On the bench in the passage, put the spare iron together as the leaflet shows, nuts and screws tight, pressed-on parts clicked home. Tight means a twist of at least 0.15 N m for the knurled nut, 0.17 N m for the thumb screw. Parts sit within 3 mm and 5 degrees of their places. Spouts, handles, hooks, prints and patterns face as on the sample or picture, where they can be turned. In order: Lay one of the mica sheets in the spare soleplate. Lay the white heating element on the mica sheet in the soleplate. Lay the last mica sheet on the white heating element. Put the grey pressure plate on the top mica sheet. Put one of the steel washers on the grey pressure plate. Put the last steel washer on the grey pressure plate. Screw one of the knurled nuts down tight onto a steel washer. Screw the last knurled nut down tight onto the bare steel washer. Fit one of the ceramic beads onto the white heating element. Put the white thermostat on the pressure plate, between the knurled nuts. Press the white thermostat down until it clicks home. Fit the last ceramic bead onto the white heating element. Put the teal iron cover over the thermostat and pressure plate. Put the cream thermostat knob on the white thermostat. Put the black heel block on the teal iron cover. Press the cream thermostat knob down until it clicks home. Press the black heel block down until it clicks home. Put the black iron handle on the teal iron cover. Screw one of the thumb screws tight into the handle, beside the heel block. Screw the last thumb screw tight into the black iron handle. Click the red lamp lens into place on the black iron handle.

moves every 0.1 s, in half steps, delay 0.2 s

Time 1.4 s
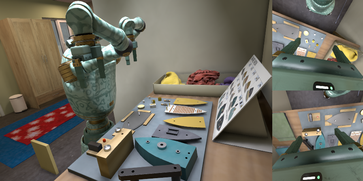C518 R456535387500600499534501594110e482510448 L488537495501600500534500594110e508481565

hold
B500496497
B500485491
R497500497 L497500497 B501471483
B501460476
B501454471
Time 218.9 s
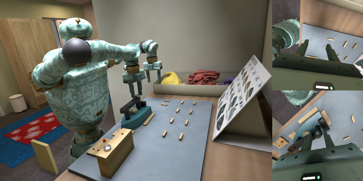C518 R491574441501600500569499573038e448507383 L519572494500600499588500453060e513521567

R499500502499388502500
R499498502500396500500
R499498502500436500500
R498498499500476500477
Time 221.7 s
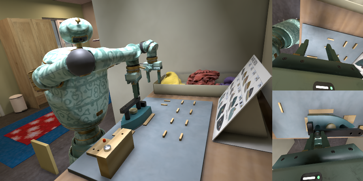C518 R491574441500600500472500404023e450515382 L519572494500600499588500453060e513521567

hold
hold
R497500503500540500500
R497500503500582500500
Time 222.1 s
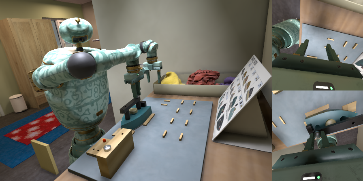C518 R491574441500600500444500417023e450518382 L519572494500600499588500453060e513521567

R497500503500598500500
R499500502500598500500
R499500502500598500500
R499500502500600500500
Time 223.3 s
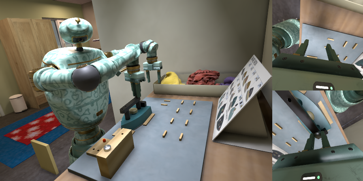C518 R491574441500600500438500579023e452529381 L519572494500600499588500453060e513521567

hold
R499500502501500498516
hold
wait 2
R500498500500474500500
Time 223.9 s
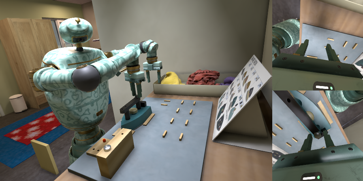C518 R491574441501600500439500579039e452529381 L519572494500600499588500453060e513521567

R500498500500430500500
R498498499500400500500
R498500499498390499500
R497500501498388499500
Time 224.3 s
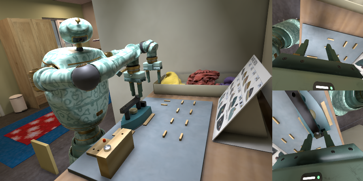C518 R491574441501600501421500561039e452527381 L519572494500600499588500453060e513521567

R497498501500386500500
R497498501500388500500
R498498499500388500500
R498498499500388500500
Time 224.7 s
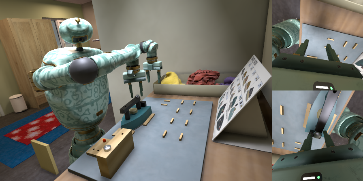C518 R491574441500600500402500482039e451522381 L519572494500600499588500453060e513521567

R498498499498390499500
R498500499498388499500
R497500501500388500500e497488501
R498498499500388500500
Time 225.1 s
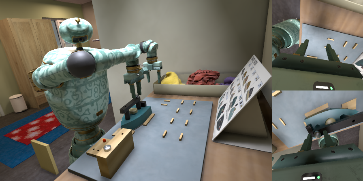C518 R491574441500600500448500414039e450516382 L519572494500600499588500453060e513521567

R498498499500388500500
R498500499500388500500
R500500500500388500500
R501498498500390500500
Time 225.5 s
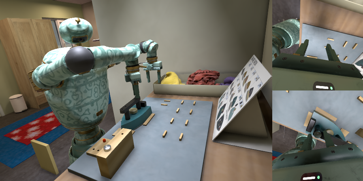C518 R490574441501600499530499405039e449513382 L519572494500600499588500453060e513521567

R501498498500388500500
R500498500500388500500
R500500500498388499500
R500498500498388499500
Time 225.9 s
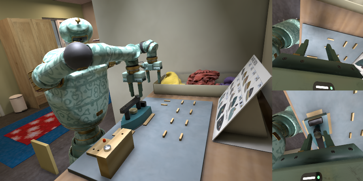C518 R491574441501600500591499460039e449510383 L519572494500600499588500453060e513521567

R500498500499388502500
R500500500499390502500
R499500502500388500500
R499498502500388500500
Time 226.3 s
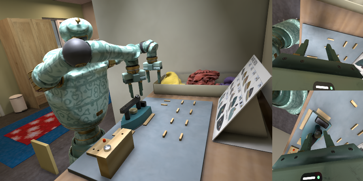C518 R491574441501600500591499542039e448507384 L519572494500600499588500453060e513521567

R499498502500388500500
R499500502500388500500
R500500500498388499500
R500498500498414499500
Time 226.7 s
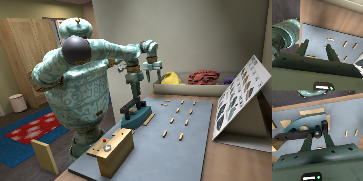C518 R491574441501600500529499596039e448505384 L519572494500600499588500453060e513521567

R497498501500458500500
R497500501500490500476
hold
hold
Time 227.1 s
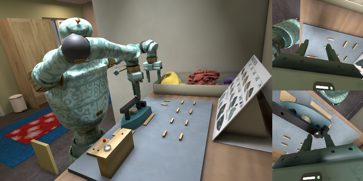C518 R491574441501600500469500595039e448504385 L519572494500600499588500453060e513521567

hold
R500500500500526500500
R498500499500570500500
R498500499500600500500
